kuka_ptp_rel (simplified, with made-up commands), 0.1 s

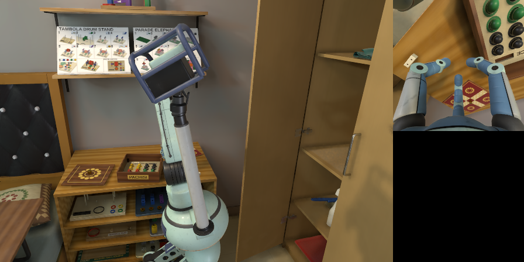R joints 94 17 122 17 43 -41, -43 -402 99, 0 0 -100, 42 -91 1, 36, tips 0 -26 147, 22 13 147, -23 13 147. Torso joints 169. Base. Camera 86 1085 858, -18 -91 -36, -98 19 1

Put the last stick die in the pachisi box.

PTP_REL {A1 3.01, A2 0.10, A3 1.66, A4 0.31, A5 -1.38, A6 -0.78}
